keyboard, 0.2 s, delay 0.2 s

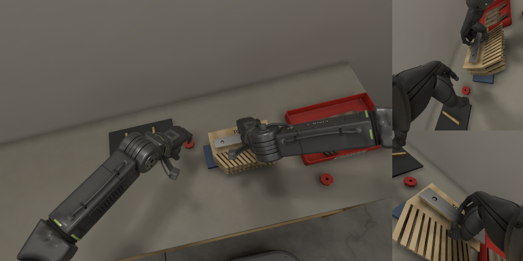R 59 710 306, -5 100 -1, -20 0 98, 14, tips 14 21 91, 14 57 92, 5 38 52, -9 35 47, -19 36 43. L -112 662 261, 0 100 0, -55 0 -83, 30, tips 12 -10 104, 12 -68 106, 6 -36 62, -8 -34 55, -18 -33 50. Base. Camera 814, -10 90 43, 99 11 0

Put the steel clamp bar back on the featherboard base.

R> f4 x14
